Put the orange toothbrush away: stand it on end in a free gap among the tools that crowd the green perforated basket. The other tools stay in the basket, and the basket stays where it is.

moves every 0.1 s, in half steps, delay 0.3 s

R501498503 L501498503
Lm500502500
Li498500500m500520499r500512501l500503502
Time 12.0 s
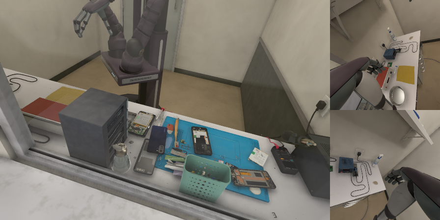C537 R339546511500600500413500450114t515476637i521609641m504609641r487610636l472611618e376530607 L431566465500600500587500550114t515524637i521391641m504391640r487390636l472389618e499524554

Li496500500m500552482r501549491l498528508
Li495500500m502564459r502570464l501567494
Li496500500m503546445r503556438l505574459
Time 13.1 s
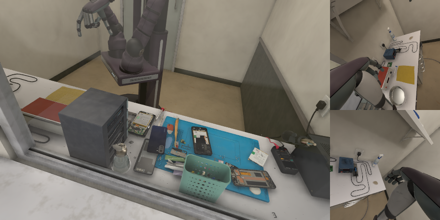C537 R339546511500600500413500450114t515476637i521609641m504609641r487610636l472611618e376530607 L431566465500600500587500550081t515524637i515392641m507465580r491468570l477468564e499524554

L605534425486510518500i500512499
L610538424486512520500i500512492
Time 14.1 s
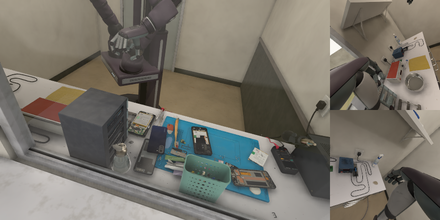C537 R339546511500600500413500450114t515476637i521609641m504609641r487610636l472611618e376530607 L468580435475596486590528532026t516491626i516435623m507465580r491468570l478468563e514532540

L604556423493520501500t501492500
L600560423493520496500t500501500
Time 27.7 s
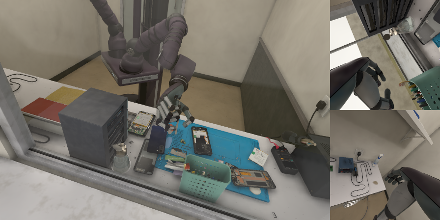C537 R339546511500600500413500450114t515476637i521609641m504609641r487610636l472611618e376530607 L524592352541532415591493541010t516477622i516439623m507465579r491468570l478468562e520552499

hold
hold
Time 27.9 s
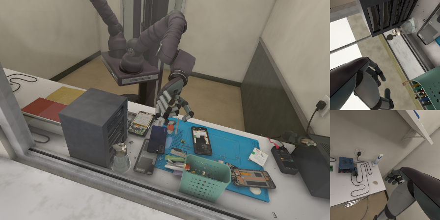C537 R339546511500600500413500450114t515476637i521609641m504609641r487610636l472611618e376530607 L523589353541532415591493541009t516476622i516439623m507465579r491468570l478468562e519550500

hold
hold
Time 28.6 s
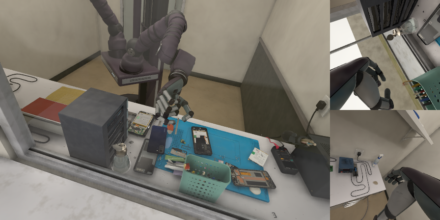C537 R339546511500600500413500450114t515476637i521609641m504609641r487610636l472611618e376530607 L523589353541532415591493541009t516476622i516439623m507465579r491468570l478468562e519550500

done
